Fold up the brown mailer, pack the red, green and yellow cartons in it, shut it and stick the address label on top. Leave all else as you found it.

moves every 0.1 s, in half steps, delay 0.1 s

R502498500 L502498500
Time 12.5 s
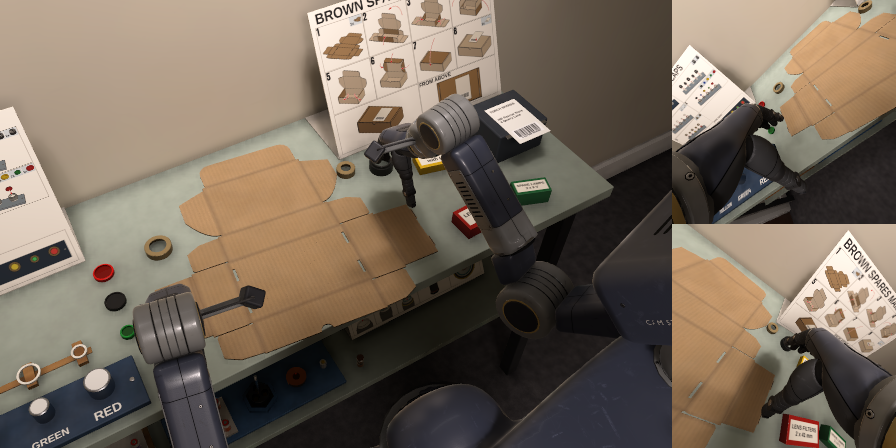C549 R521707453500600500461500592096t515488623i521606624m504606625r487607622l472604602e571710390 L442708374500600500539500408096t515512623i521394624m504394625r487393622l472396602e462709295

B499504502
B497515507
B495529513
B492541518
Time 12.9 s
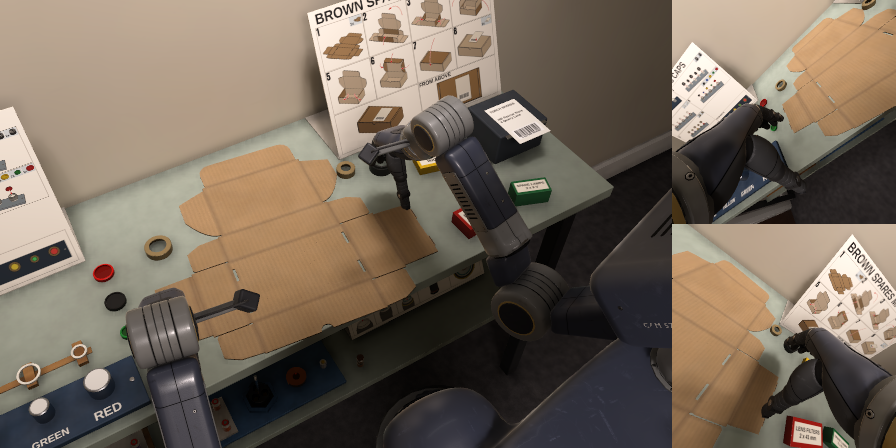C549 R516707451500600499459500591096t515488623i521606624m504606625r487607622l472604602e568710389 L439707370500600499541500409096t515512623i521394624m504394625r487393622l472396602e460709292

R493498491 B491549521
B490551522
B491548521
B492540518
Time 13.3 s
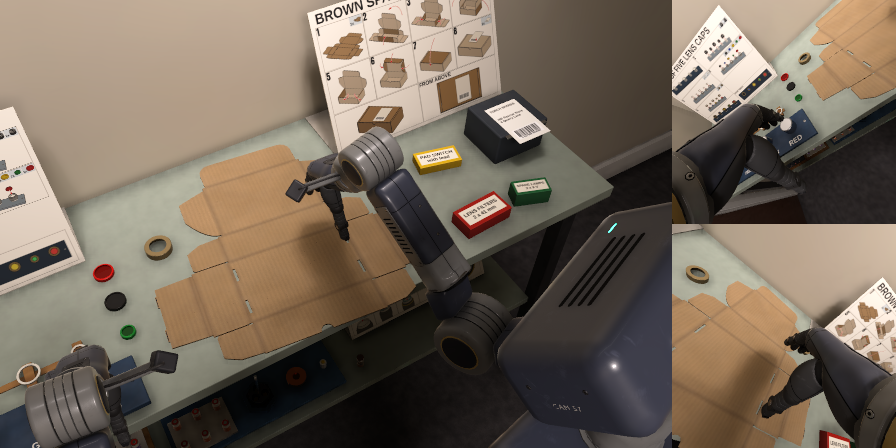C549 R485707430501600500453500588096t515488623i521606624m504606625r487607622l472604602e540710373 L413708345501600500547500412096t515512623i521394624m504394625r487393622l472396602e441709268

B494529514
L508496503 B497515507
hold
hold
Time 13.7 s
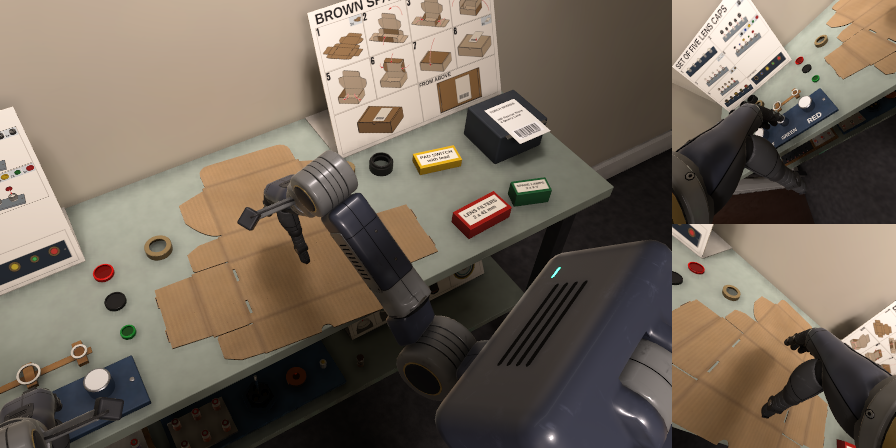C549 R475707423501600500451500587096t515488623i521606624m504606625r487607622l472604602e532710367 L406708336501600500549500413096t515512623i521394624m504394625r487393622l472396602e435709260

hold
hold
hold
hold
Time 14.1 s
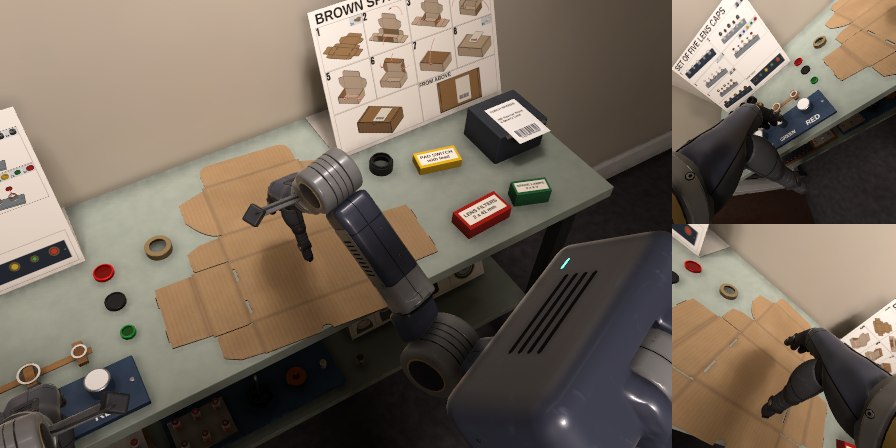C549 R476707424500600500451500587096t515488623i521606624m504606625r487607622l472604602e532710367 L407708336500600500549500413096t515512623i521394624m504394625r487393622l472396602e435709260

hold
R504500501
hold
hold
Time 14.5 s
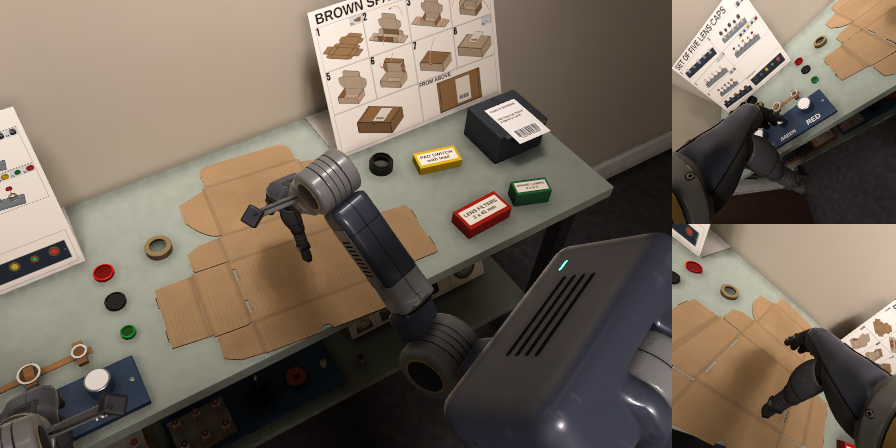C549 R476707424500600500451500587096t515488623i521606624m504606625r487607622l472604602e532710367 L407708337500600500549500413096t515512623i521394624m504394625r487393622l472396602e435709260

R502496500
R502490504502500502500
R501480510502500504500e506492519
R502468514505498507500e512488533
R502458520507498509500e517484542
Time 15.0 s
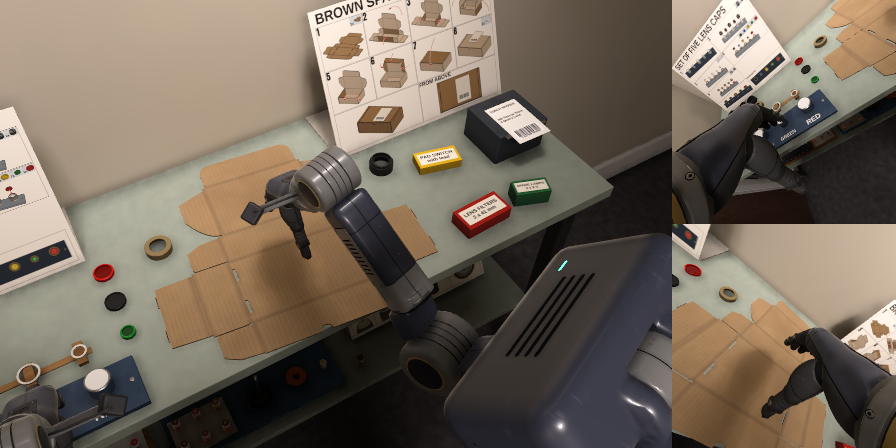C549 R475705425499600501451499587096t515488623i521606624m504606625r487607622l472604602e533709369 L407708336500600500549500413096t515512623i521394624m504394625r487393622l472396602e435709260

R505450524509496509500e522478550
R509448527509496507500e532474559
R514448529509496507500e539468566
R522454530508498503500e549466566
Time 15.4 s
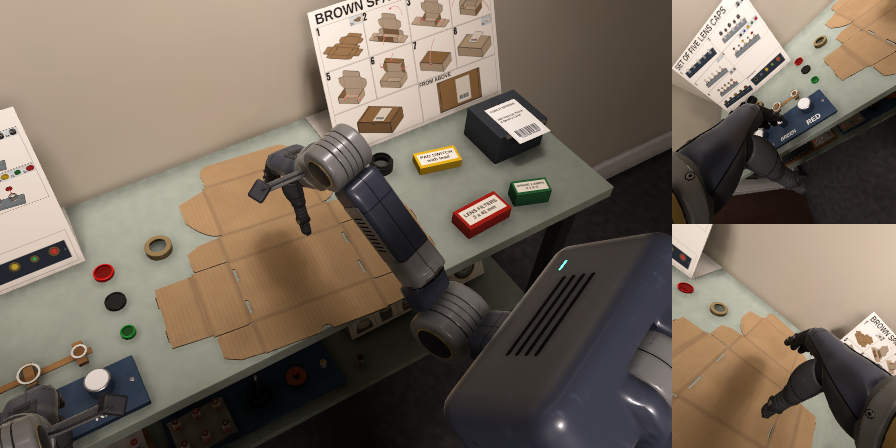C549 R476695431493599507449490585096t515488623i521606624m504606625r487607622l472604602e538705380 L407708336500600500549500413096t515512623i521394624m504394625r487393622l472396602e435709260

R530462530508498499500e559462567
R538476531507498495500e569462566
R547490534503500492500e576460561
R557504535501504490500e581458554
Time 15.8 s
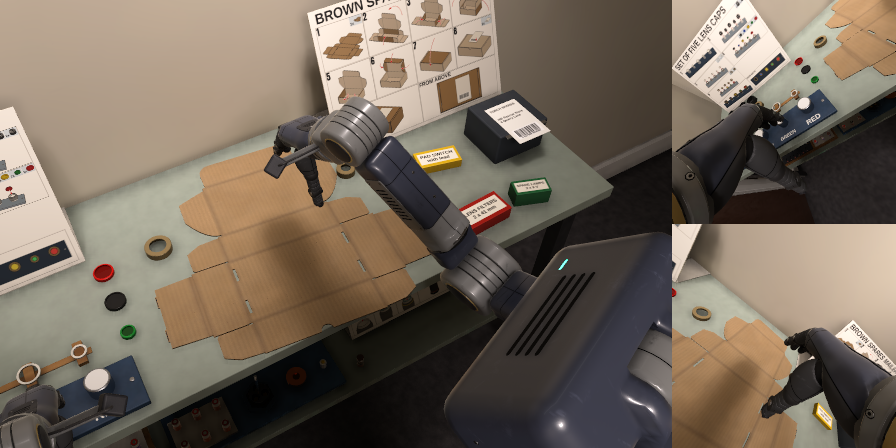C549 R482687438494599514447485584096t515488623i521606624m504606625r487607622l472604602e551697395 L407708336500600500549500413096t515512623i521394624m504394625r487393622l472396602e435709260

R567518534498506486500e584458546
R575530533494508483500e585458538
R579536532490510483500e582456530
R582538528490512483500e575462521
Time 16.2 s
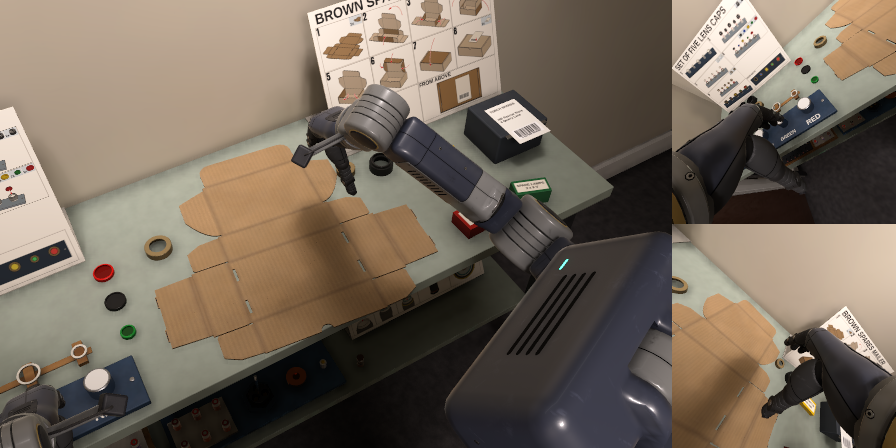C549 R498692447508599512450494587096t515488623i521606624m504606625r487607622l472604602e574685407 L407708336500600500549500413096t515512623i521394624m504394625r487393622l472396602e435709260

R580538524490512483500e570464513
R573536519488512487500e555472507
R564530514491512489500e545480502
R549522508493510491500e532480502
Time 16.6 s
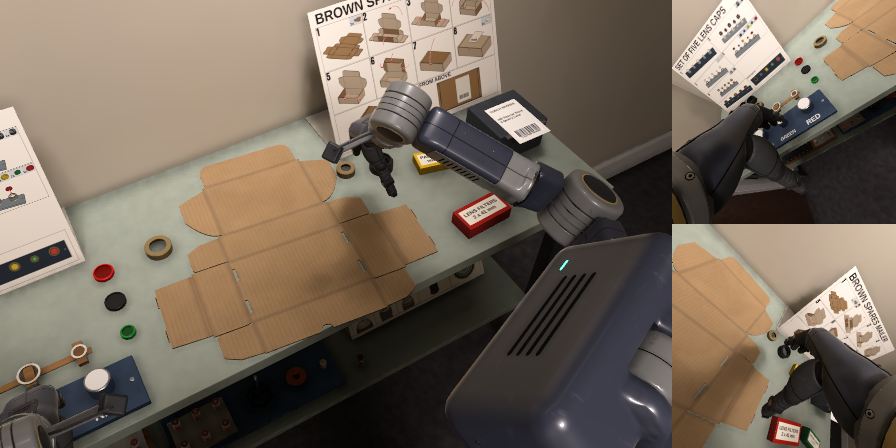C549 R515701451520598502459506591096t515488623i521606624m504606625r487607622l472604602e588679409 L407707337500600500549500413096t515512623i521394624m504394625r487393622l472396602e435709260

R533512504495506495500e520486501
R516504502
hold
R500498498500500500500
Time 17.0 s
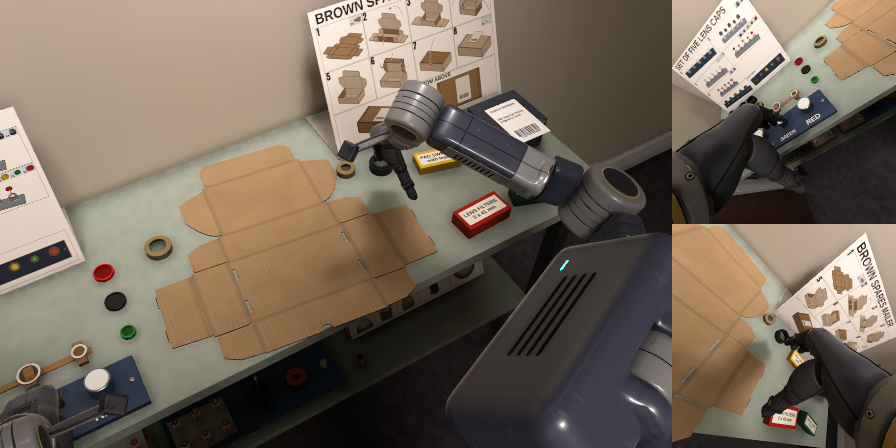C549 R521703452523597499463510592096t515488623i521606624m504606625r487607622l472604602e591677409 L407708337500600500549500413096t515512623i521394624m504394625r487393622l472396602e435709260

hold
hold
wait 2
R504498498
hold
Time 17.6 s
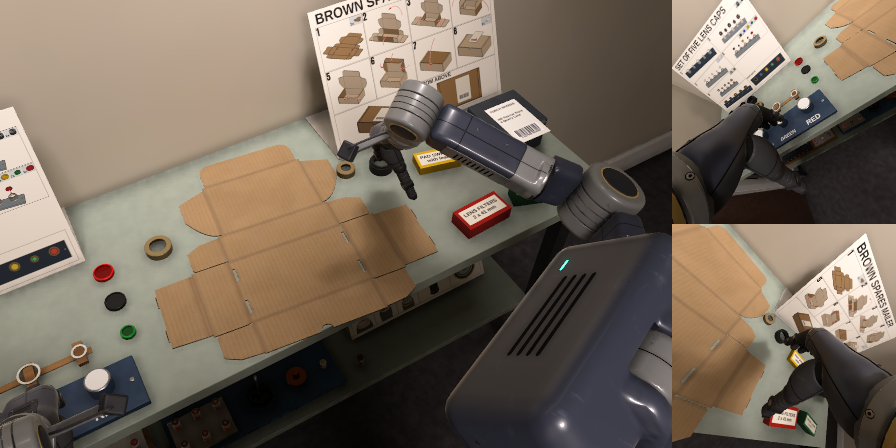C549 R521703452523597499463510592096t515488623i521606624m504606625r487607622l472604602e591677409 L407707337500600500549500413096t515512623i521394624m504394625r487393622l472396602e435709260

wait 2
L502498502
L501500512498502498500
L503504528496504499500
L506506548496506497500e477478529
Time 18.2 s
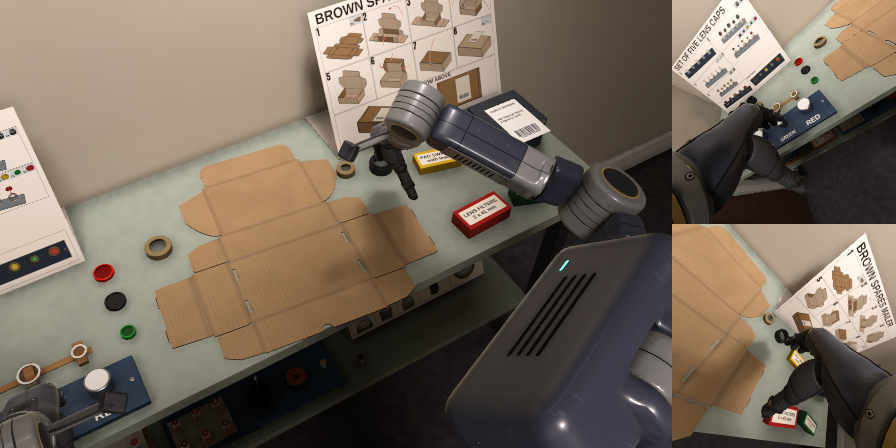C549 R521703452523597499463510592096t515488623i521606624m504606625r487607622l472604602e591677409 L407708338501600499549499413096t515512623i521394624m504394625r487393622l472396602e434709261

L506508566494506497500e469468540
L510508581490506497500e463458557
L516508595488508498500e465456571
L523508604488508501500e468450583
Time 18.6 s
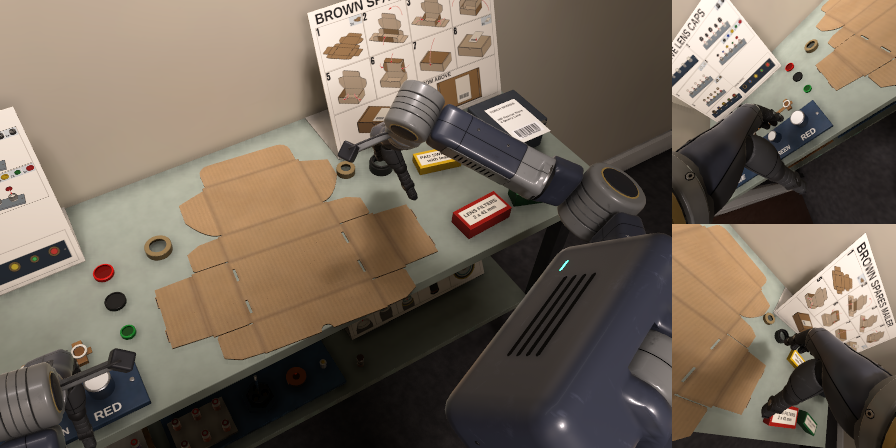C549 R521703452523597499463510592096t515488623i521606624m504606625r487607622l472604602e591677409 L408710354504600492544491411096t515512623i521394624m504394625r487393622l472396602e426699275

L528506611488506503500e473444592
L533502615491506505500e482442599
L539496614493504509500e495444601
L542492610494502513500e505440602
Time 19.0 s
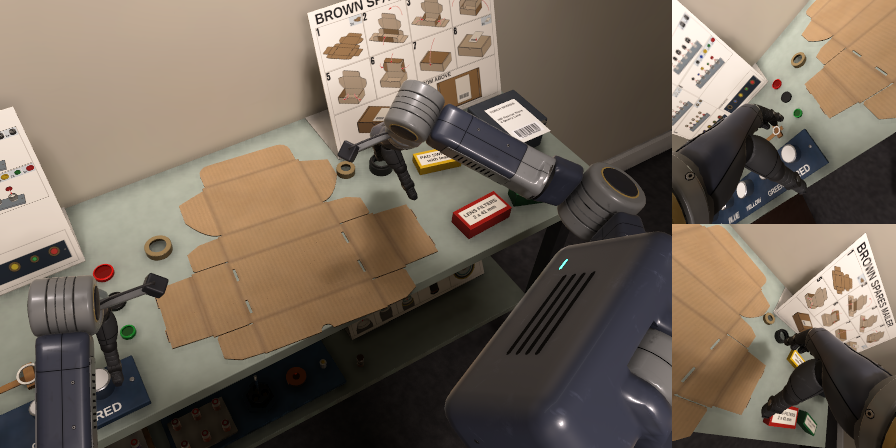C549 R521703452523597499463510592096t515488623i521606624m504606625r487607622l472604602e591677409 L414711379501598482539483410096t515512623i521394624m504394625r487393622l472396602e422687296

L543484603498502514500e514442597
L544478593502502514500e521448588
L542476581501500512500e526452575
L537476568503500510500e529462567
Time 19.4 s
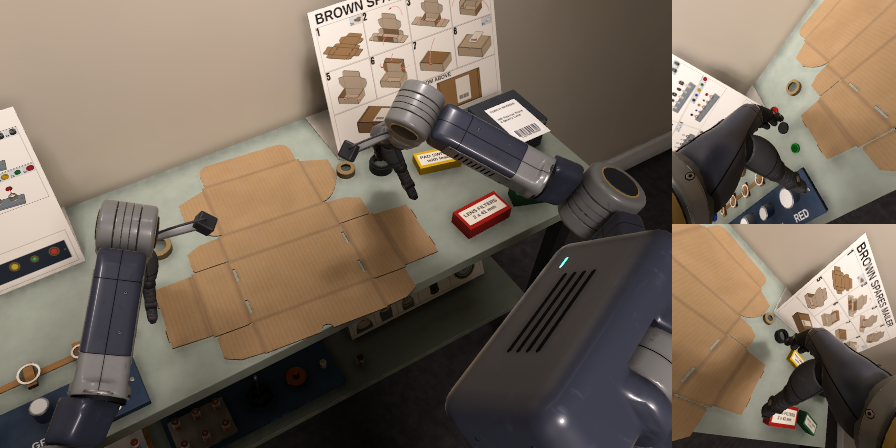C549 R521703452523597499463510592096t515488623i521606624m504606625r487607622l472604602e591677409 L422708399492598480540484410096t515512623i521394624m504394625r487393622l472396602e425677311

L531478553505500509500e524468549
L523482535505500507500
L512488519
L505494505502500502500
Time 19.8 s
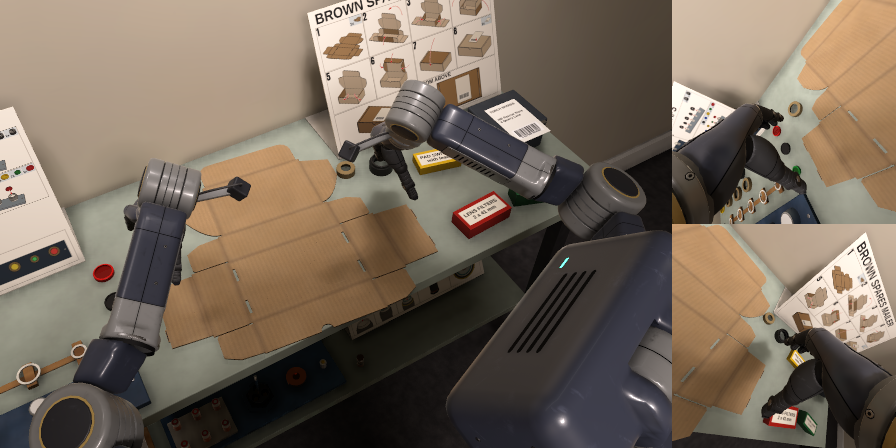C549 R521703452523597499463510592096t515488623i521606624m504606625r487607622l472604602e591677409 L429704412485597482541489409096t515512623i521394624m504394625r487393622l472396602e430669323

hold
hold
hold
hold
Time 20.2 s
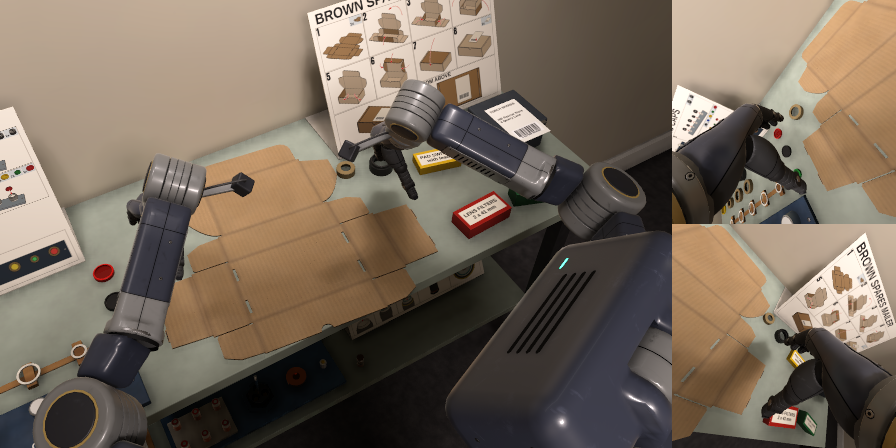C549 R521703452523597499463510592096t515488623i521606624m504606625r487607622l472604602e591677409 L429703413485597482541490409096t515512623i521394624m504394625r487393622l472396602e430669323

hold
L501498496
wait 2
L502498498
hold
R500520502t500505501i500495501m500495500r500495500l500497502 L500520502t500496501i500505501m500505500r500505500l500503502
R499556506 L499556506
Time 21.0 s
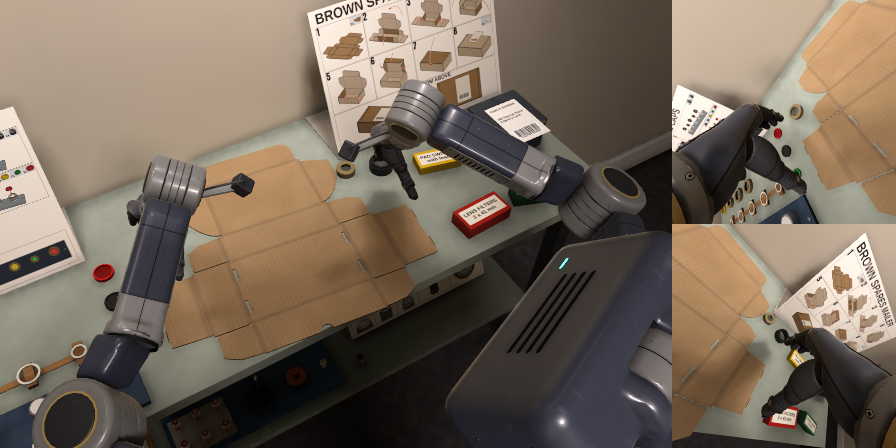C549 R521703452523597499463510592096t515488623i521606624m504606625r487607622l472604602e591677409 L429703413485597482541490409096t515512623i521394624m504394625r487393622l472396602e430669323

R497582510t500504501i500494501m500495500r500495500l500497502 L497582510i500506501m500505500r500505500l500503502e504538501
R496590513t500505501m500499500r500497500l500497502e501542492 L496590513t500495501m500501500r500504500l500503502e509538505
R497568508t500514502i500493501m500497500e501530492 L497568508t500484502i500507501m500503500
R498530502t500504501i500499500m500499500e498512496 L500530502t500494501i500502500m500502500
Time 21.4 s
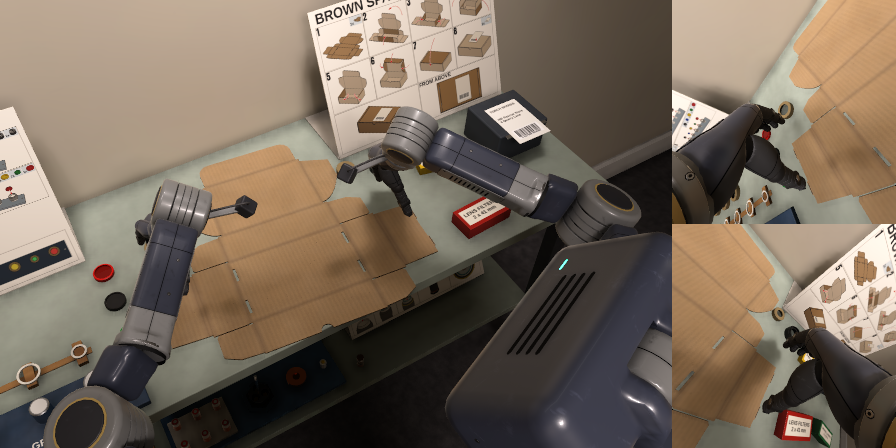C549 R520719455523597498463511592091t515493624i521599626m504601625r488601622l472601604e591686407 L428719415485597482541489409092t515507624i521401626m504399625r488399622l472399604e431677323

Rt500510501i500495501m500496500r500499500 Lt500487501i500507501m500505500
Rt500493498i500503499m500499500 Lt500507499i500497499m500501500
hold
Rt500492499 Li500495499
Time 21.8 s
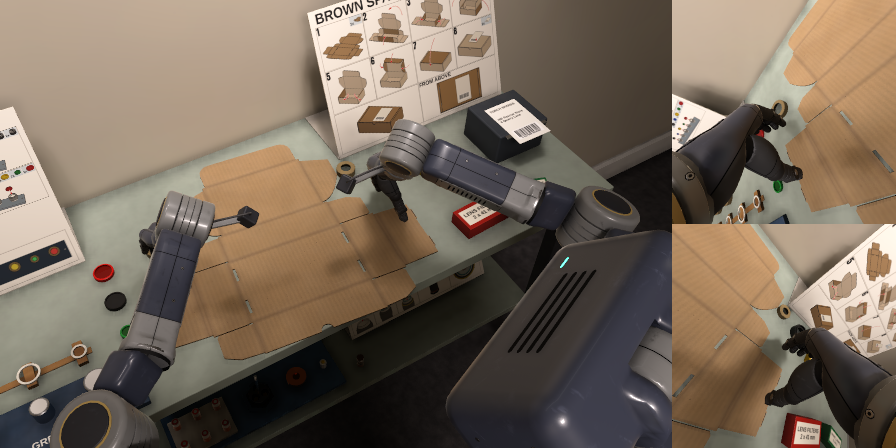C549 R520723455523597499463510592082t515500625i521596626m504598625r488599622l472599605e592687407 L428723416485597482541490409080t515499626i521405626m504403625r488401622l472401605e431679323

R502502498 L500502498
R501520496 L500520498
R501540496 L500540496
R502544498 L502544498
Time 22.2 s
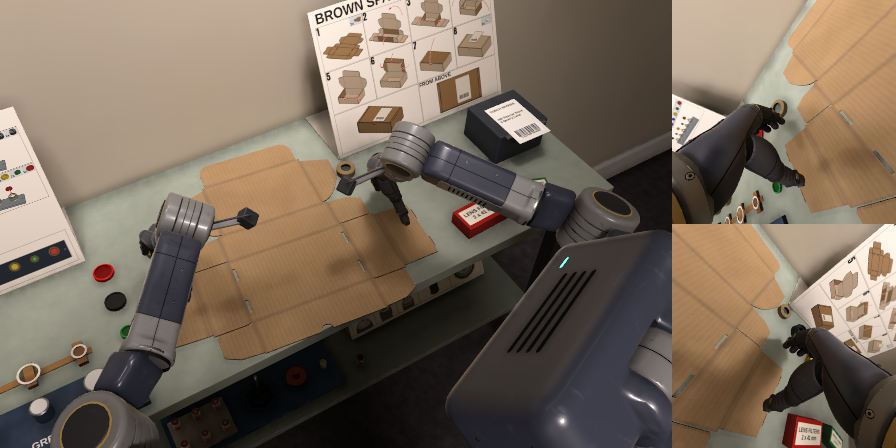C549 R520725455523597499463510592089t515495625i521598625m504598625r488599622l472599605e592688406 L428725416485597482541490409088t515504625i521401625m504402625r488401622l472401605e431680323

R502536498500502500500 L502536498
R501528496 L501528496
R501520496 L501520496
R502510498 L501510496
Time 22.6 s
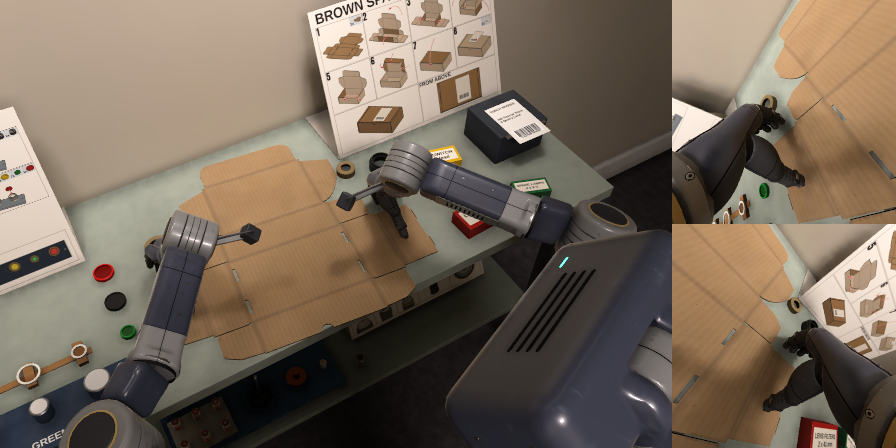C549 R520734455523597498463510592088t515495625i521598625m504598625r488599622l472599605e592693405 L428734415485597482541490409088t515504625i521402625m504402625r488401622l472401605e432685322

R502506498
hold
hold
R505504491i501500501 L505502489
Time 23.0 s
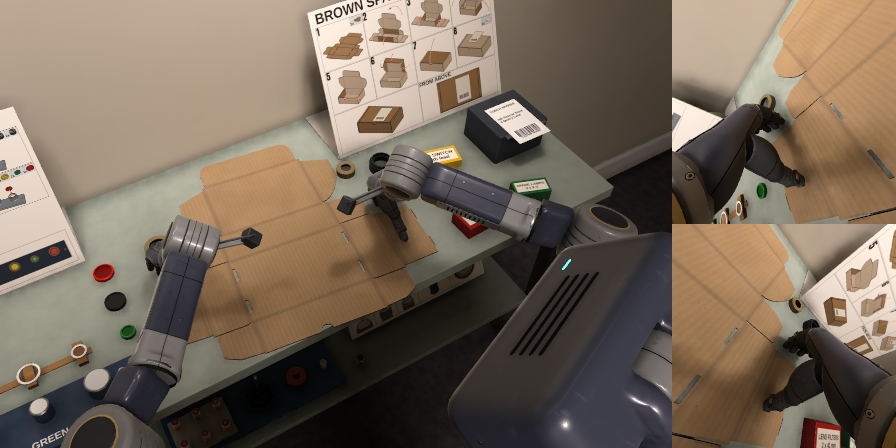C549 R520735455523597499463509593089t515495625i520598625m504598625r488599622l472599605e592694405 L428735415485597483541491409088t515504625i520401625m504402625r488401622l472401605e432685322

R508502485 L509500479i501501501
R509500479498498498500 L514500466498498498500i501503501
R510500470498496498500i501496501e514500498 L516500454498494498500i501504501e485502474
R512500464498494500500i501495501 L519500445498494500500
